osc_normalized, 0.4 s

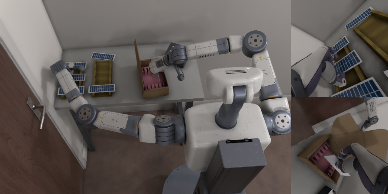R 486 219 930, 50 -1 -87, -17 98 -11, 0, tips 16 40 124, 24 54 125, 6 53 125, -10 43 56, -22 42 51. L 567 699 831, -1 7 -100, -100 0 1, 34, tips 16 -13 109, 15 -80 110, 6 -44 74, -10 -40 66, -22 -39 60. Base. Camera -432 289 2049, 56 0 -83, -5 -100 -4

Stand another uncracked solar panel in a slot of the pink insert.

[0.000, -0.025, -0.087, 0.004, -0.013, 0.014, 1.00, 0.000, 0.000, 0.000, 0.000, 0.000, 0.000, 0.000, 0.000, 0.000, 0.000, 0.000, 0.000, 0.000, 0.000, 0.000, -0.016, 0.005, -0.083, 0.000, 0.000, 0.000, 0.38, 0.007, -0.032, -0.019, 0.008, 0.033, -0.017, 0.000, 0.000, 0.000, 0.000, 0.000, 0.000, 0.000, 0.000, 0.000, 0.000, 0.000, 0.000]
